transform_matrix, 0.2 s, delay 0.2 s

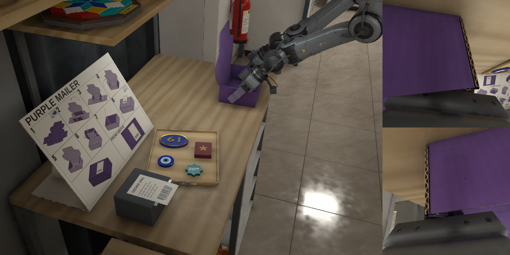R 401 -27 30, 63 8 -77, -12 99 0, 13. L 374 176 31, 60 29 -74, -19 96 22, 27. Base. Camera 16 1374 771, 33 -74 -58, -91 -41 1
right matrix: -0.769 -0.124 0.628 0.401 -0.097 0.992 0.077 -0.027 -0.632 -0.002 -0.775 0.030; gripper: 0.013
left matrix: -0.776 -0.193 0.601 0.374 -0.013 0.957 0.291 0.176 -0.631 0.218 -0.745 0.031; gripper: 0.027
base: 0.000 0.000 0.000

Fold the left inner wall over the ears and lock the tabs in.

right matrix: -0.764 -0.121 0.634 0.400 -0.093 0.993 0.076 -0.028 -0.639 -0.001 -0.769 0.025; gripper: 0.009
left matrix: -0.770 -0.203 0.604 0.372 -0.017 0.954 0.298 0.175 -0.637 0.220 -0.739 0.017; gripper: 0.026
